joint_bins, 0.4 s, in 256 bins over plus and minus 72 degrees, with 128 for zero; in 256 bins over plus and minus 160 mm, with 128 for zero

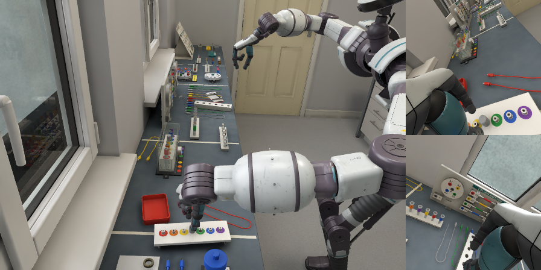R joints 143 85 -114 128 67 -69 53, 599 -403 304, 0 0 -100, 100 -9 0, 9, tips 22 37 153, 23 79 155, 9 54 92. L joints 88 67 -72 68 119 -67 -73, 729 566 95, 0 0 -100, -46 89 0, 15, tips 21 -33 153, 23 -83 155, 8 -54 93. Torso joints 473. Base. Camera 643 1279 777, 8 -88 -48, -99 -11 4

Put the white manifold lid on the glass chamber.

128 128 128 128 128 128 128 20 128 128 128 128 128 128 128 128 128 124 127 128 129 128 132 128 34 128 128 128 128 128 128 128 128 128 128 128 128 128
